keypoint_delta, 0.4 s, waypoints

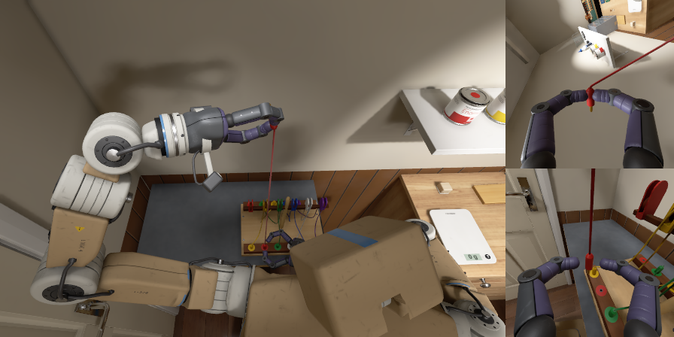R 42 859 281, -92 29 28, 29 0 96, 28, tips 0 -23 130, 0 22 131. L 42 294 295, 93 18 33, -29 89 34, 4, tips 0 11 129, 0 -9 129. Base. Camera 1012, 0 82 57, 100 0 0

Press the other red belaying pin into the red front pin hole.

R494501503498501495500501504t500500500i500500500 L500500500501496498498504501t500484490i500527478 B500500500
